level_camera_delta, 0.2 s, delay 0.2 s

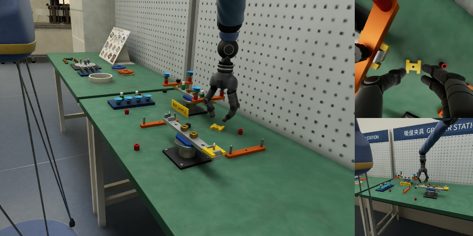R 197 382 996, 1 100 0, 86 -1 -52, 36, tips 0 -30 177, 15 28 178, -15 29 178. Base. Camera 446, 2 38 92, 100 -6 0

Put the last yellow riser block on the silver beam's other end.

R500504500500500500501t500499499i500501499m500500500 B500500500
